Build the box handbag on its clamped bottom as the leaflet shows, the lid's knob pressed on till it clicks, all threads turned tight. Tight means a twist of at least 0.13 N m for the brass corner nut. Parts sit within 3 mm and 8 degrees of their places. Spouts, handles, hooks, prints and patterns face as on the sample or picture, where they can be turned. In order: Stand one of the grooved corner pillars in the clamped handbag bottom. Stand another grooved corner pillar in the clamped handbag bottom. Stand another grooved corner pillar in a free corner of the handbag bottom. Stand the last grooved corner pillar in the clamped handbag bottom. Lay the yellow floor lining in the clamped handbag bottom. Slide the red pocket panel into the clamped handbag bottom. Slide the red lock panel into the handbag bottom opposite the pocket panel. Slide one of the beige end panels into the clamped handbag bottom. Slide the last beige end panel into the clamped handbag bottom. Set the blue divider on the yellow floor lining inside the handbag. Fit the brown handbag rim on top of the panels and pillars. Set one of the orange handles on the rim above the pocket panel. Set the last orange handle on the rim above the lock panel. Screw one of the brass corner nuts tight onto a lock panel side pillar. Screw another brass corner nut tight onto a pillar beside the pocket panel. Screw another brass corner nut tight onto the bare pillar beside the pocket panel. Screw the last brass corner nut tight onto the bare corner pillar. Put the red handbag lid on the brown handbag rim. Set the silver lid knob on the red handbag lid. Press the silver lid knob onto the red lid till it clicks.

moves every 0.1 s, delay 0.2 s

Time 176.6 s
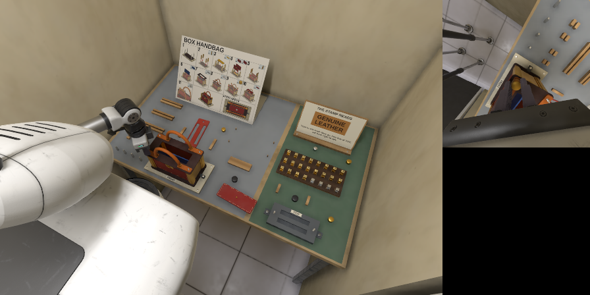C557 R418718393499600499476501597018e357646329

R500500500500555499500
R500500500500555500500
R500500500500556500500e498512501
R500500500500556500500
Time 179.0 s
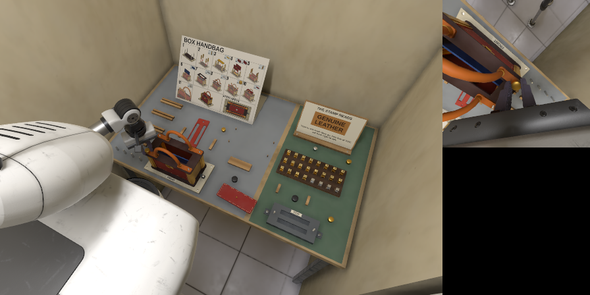C557 R418718393499600499404499472019e354667330

R500500500500514500500
R500500500500503500500
hold
hold
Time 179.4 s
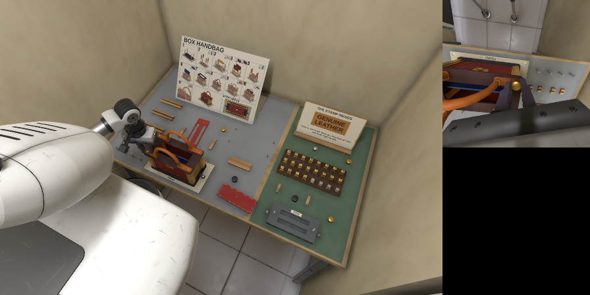C557 R418718393499600499401500512018e354668331

hold
hold
hold
R500501500
hold
hold
R500501500500500500510
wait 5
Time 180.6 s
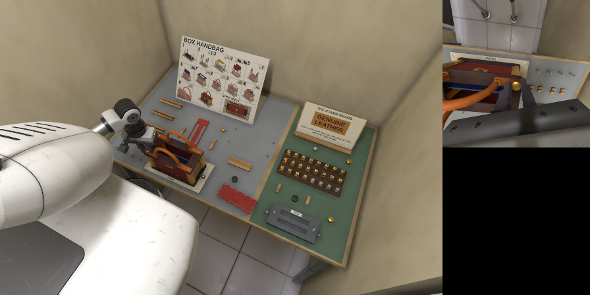C557 R418718393499600499401500512028e354668331

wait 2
R500488500
R500474500
R500455500e502471502
R502444501500499500508e504451499
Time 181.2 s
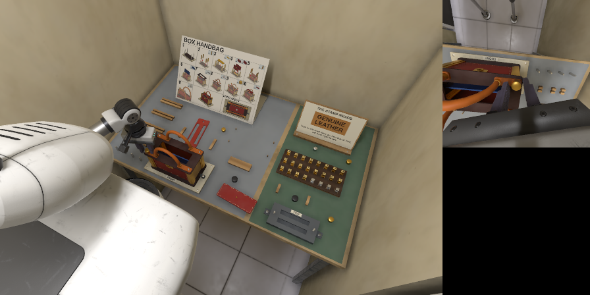C557 R418717393499600499401500512028e354667331

R507441504500494500500e507450504
R513448508500487500500e511458512
R522466515500477500500
R530485521500468500500
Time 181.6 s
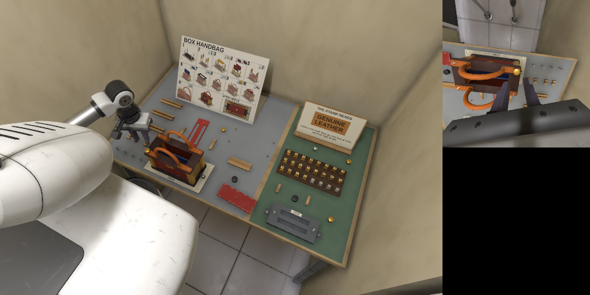C557 R420693393499600499400499507028e357647333

R538504526500460499500
R542517529500455500500
R545523530500452500500e526495549
R545524531500452500500e528502550
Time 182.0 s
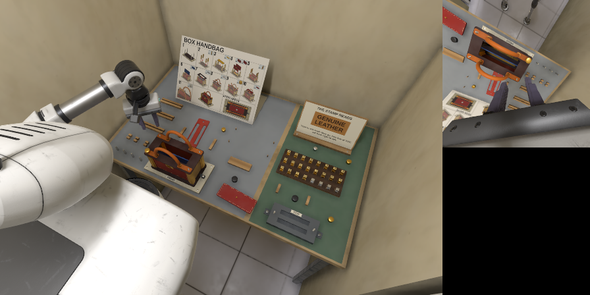C557 R431688401499600499405499468036e363638343

R545524531501452499500e529507548
R544524531501452500500e530512546
R545525530501452500500e534511544
R545525530500452500500
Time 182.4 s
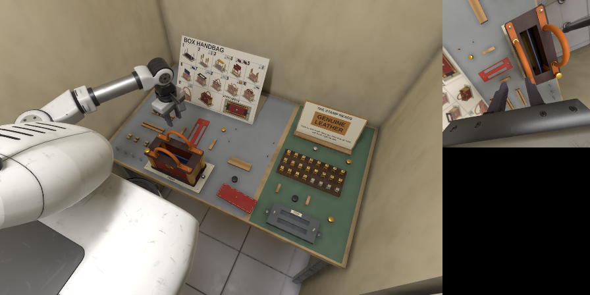C557 R451698414499600499454499411036e379638367

R545524531501452500500
R545524531501452500500
R544526530501452500500
R543529529500454499500
